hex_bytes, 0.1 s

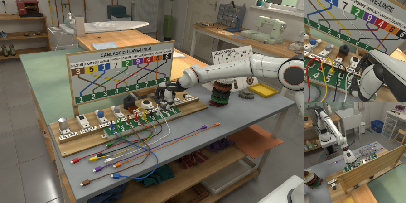R 83 650 1033, -21 98 -5, -43 -4 90, 13, tips 23 42 154, 24 91 157, 9 62 97, -14 57 86, -31 56 78. Base. Camera 727, 3 51 86, 100 -6 0

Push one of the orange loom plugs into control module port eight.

71B7717BD7F77747F0E9280080080080080080080080080080180480E800800800800800800
